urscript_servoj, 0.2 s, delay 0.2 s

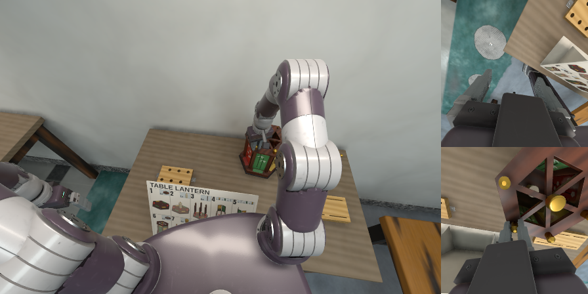R joints 11 33 21 99 0 26 -14, 443 -266 232, 1 -1 -100, 5 -100 1, 16. L joints 46 12 22 115 0 32 -46, 278 421 311, -1 -1 -100, 0 -100 1, 94. Torso joints 856. Base. Camera 9 -12 921, 55 -12 -83, -21 -98 0
servoj([0.2000, 0.5691, 0.3678, 1.7313, -0.0071, 0.4605, -0.2471]) # right
rq_move(211) # right
servoj([0.8109, 0.2100, 0.3756, 2.0108, -0.0032, 0.5545, -0.8088]) # left
rq_move(0) # left
set_torso([0.856])
set_base([0.000, 0.000, 0.0000])

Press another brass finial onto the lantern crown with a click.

servoj([0.2004, 0.5670, 0.3713, 1.7366, -0.0033, 0.4582, -0.2511]) # right
rq_move(255) # right
servoj([0.8106, 0.2079, 0.3740, 2.0110, -0.0034, 0.5579, -0.8084]) # left
set_base([0.000, 0.000, -0.0001])
